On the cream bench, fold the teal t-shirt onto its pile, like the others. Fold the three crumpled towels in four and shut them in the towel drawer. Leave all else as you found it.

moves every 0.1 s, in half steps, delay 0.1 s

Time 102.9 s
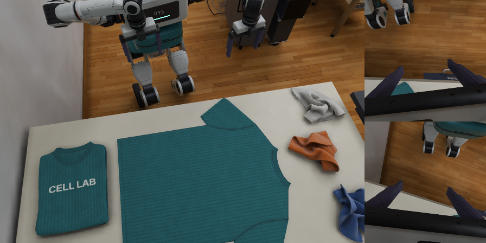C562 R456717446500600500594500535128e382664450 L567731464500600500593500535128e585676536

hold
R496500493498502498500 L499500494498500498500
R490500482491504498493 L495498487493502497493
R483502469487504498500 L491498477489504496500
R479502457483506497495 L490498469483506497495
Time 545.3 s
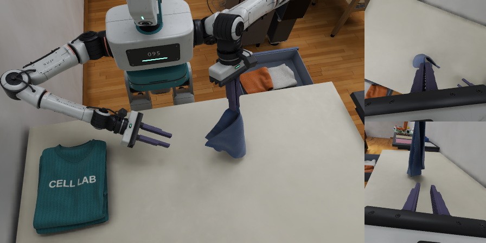C562 R486729349591537483482500402030e356678381 L540678356518593468423493437003e573633436

hold
hold
hold
hold
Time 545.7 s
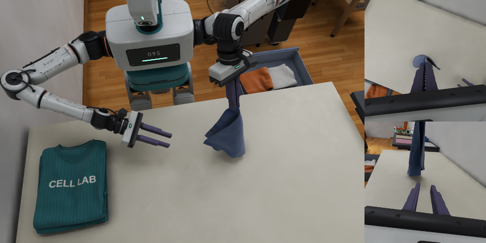C562 R486729349591537483482500402030e356678381 L540678356518593468423493437003e573633436

hold
hold
hold
hold
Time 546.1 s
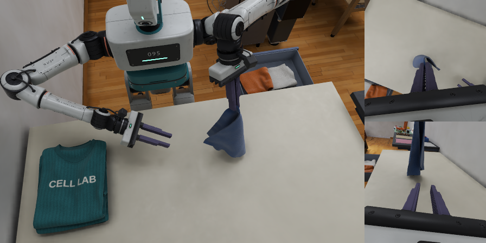C562 R486729349591537483482500402030e356678381 L540678356518593468423493437003e573633436

hold
hold
hold
hold
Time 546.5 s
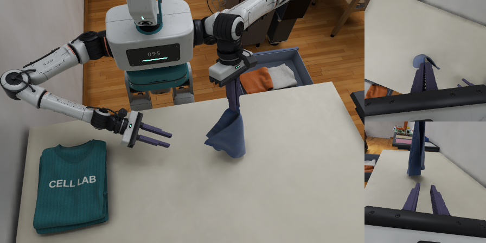C562 R486729349591537483482500402030e356678381 L540678356518593468423493437003e573633436

hold
hold
hold
hold
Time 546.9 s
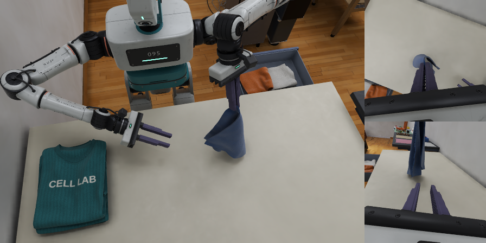C562 R486729349591537483482500402030e356678381 L540678356518593468423493437003e573633436

R512500500500500498500
R525502501499498494500
R537504501498498492500
R545504499498498490500
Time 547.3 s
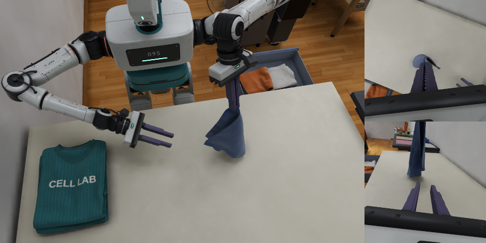C562 R489729349592535484483500401030e359681378 L540678356518593468423493437003e573633436

R551504500498496488500
R555506499497496486500
R555504499499498486500
R555502499499498486500
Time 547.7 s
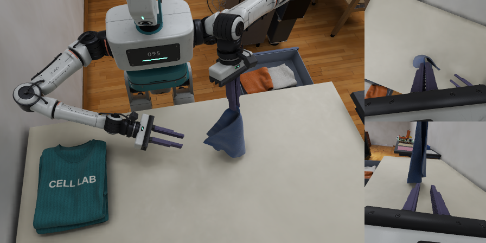C562 R501730349596526486486500401030e367692371 L540678356518593468423493437003e573633436

R557502499497498486500
R556504497498498488500
R554504495498498490500
R554504495499500494500
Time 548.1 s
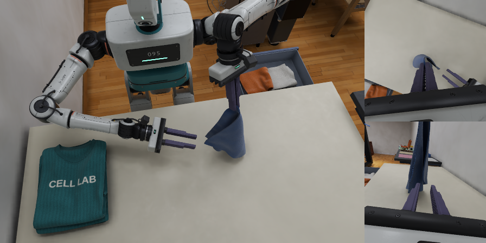C562 R514731348598517488488500401030e376704368 L540678356518593468423493437003e573633436

R552504494499502496500
R546502495499502496500
R536504495499500496500
R525500495499500496500
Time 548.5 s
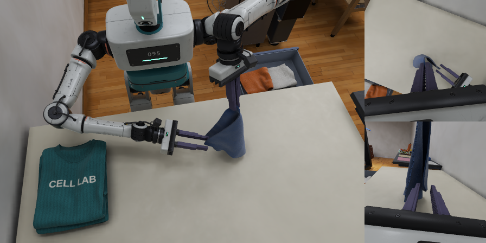C562 R525731347598513487487500401030e386707365 L540678356518593468423493437003e573633436

R514500497
hold
R500500500
hold
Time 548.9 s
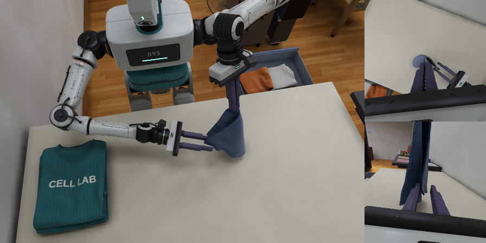C562 R527732347598512487487500401030e388709365 L540678356518593468423493437003e573633436

hold
hold
hold
hold
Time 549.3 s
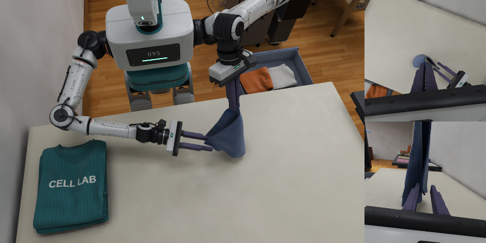C562 R527732347598512487487500401030e388709365 L540678356518593468423493437003e573633436

hold
hold
R500500500500500500470
hold
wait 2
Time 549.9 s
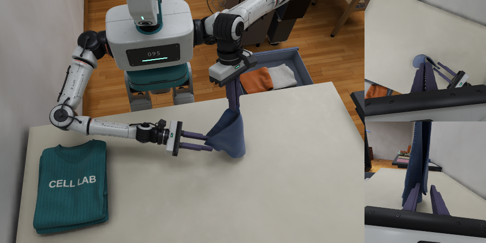C562 R527732347598512487487500401010e388709365 L540678356518593468423493437003e573633436

hold
hold
hold
hold
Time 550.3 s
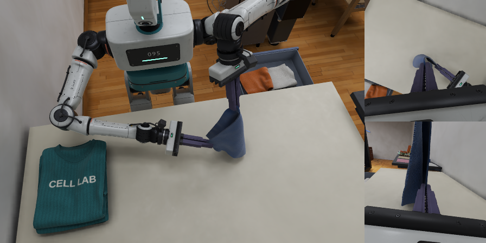C562 R527732347598512487487500401003e388709365 L540678356518593468423493437003e573633436

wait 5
R494498501501500504500 L500500500500506498500
R488496500501498506500 L500500500499512496500
R482494500500496510500 L500500502499518494500
R478494500500496512500 L498502502500524492500
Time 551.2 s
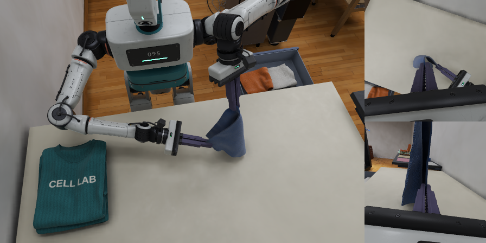C562 R525731347598516489489500401003e386703364 L540678356518592466417495444003e574634436

R473492499501496514500 L498502502500530492500
R472490502501496516500 L498502502500532492500
R472488502502496518500 L499500504498532492500
R472488502501496516500 L499502504498532490500
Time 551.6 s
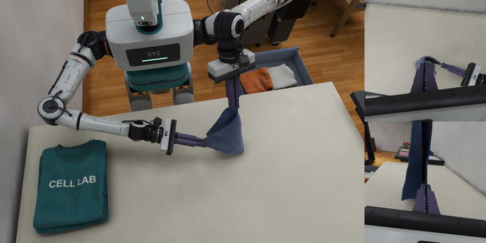C562 R519729347596526491491500400003e383689364 L540678357516591462408501462003e577636438

R472486504501496516500 L499502504500532490500e517516503
R470486502501496516500 L497502505500532492500
R470486502501496516500 L499504504500532492500
R472484504501494516500 L499502504500532492500
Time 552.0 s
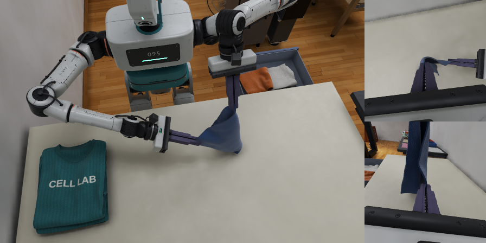C562 R513726347592538494493500400003e380677367 L540679358513590458401507486003e581639439

R472482504501494516500 L499502504500532492500
R472482502501496516500 L499504504501532494500
R472482504499496516500 L497504505501532496500
R472480504499494516500 L497504505501532496500
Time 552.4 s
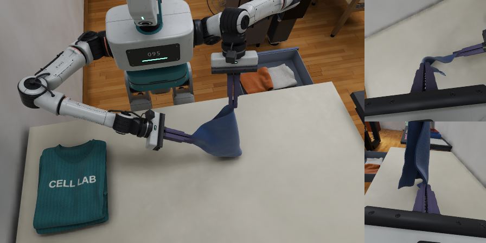C562 R506722348587549497497500400003e377668370 L539680359507590456401513510003e584643441

R470478504500494518500 L497504507502534498500
R470476504500494518500 L497504507502534498500e520524500
R470474504499496516500 L497504507502532498500
R472474504501496516500 L497506507502532498500
